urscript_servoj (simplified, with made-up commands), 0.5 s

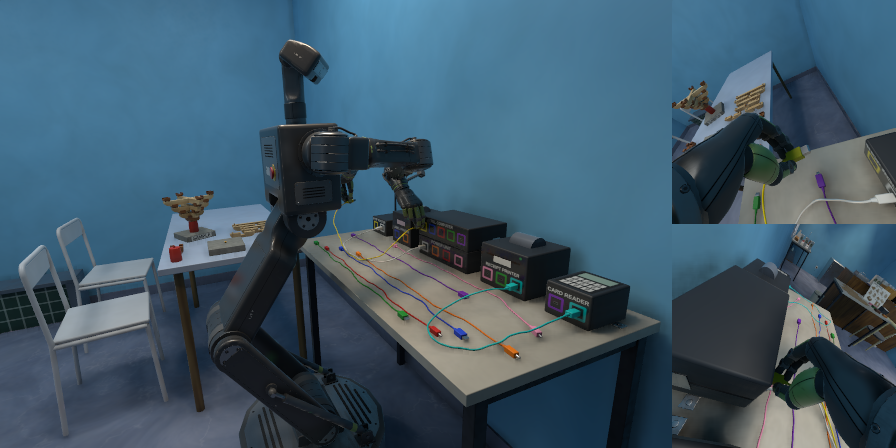R joints 86 -12 -105 65 -98 115 -2, 456 14 120, 14 -9 -99, -17 -98 7, 9, tips 16 35 124, 23 61 126, 5 58 124, -10 43 57, -22 41 51. L joints 110 66 -125 132 -113 111 -10, 342 385 173, 16 10 -98, 22 -97 -7, 9, tips 16 -32 125, 23 -58 126, 7 -54 126, -10 -43 56, -22 -42 51. Torso joints 429. Base. Camera -278 -1049 444, 35 91 -24, 93 -37 -5
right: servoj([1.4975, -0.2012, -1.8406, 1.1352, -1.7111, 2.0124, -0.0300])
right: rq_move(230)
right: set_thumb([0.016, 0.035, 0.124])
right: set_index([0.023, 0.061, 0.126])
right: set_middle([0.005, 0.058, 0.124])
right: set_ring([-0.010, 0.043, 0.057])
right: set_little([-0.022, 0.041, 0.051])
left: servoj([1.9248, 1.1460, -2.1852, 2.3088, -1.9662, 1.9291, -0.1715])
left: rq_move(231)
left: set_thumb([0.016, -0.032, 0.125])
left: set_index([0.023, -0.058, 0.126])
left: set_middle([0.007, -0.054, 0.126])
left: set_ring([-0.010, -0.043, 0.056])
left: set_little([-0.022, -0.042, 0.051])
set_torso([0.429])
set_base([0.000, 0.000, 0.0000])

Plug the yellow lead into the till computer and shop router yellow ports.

right: servoj([1.5777, -0.1784, -1.8653, 1.2544, -1.6008, 2.0056, 0.0544])
right: rq_move(176)
right: set_thumb([0.015, 0.025, 0.124])
right: set_index([0.024, 0.069, 0.126])
right: set_middle([0.006, 0.069, 0.125])
right: set_ring([-0.010, 0.040, 0.065])
right: set_little([-0.021, 0.040, 0.058])
left: servoj([1.7981, 1.1368, -2.2676, 2.3312, -2.0926, 1.8478, -0.0579])
left: rq_move(255)
left: set_thumb([0.017, -0.054, 0.118])
left: set_index([0.022, -0.047, 0.121])
left: set_middle([0.006, -0.043, 0.120])
left: set_ring([-0.010, -0.042, 0.056])
left: set_little([-0.021, -0.041, 0.052])
set_torso([0.428])
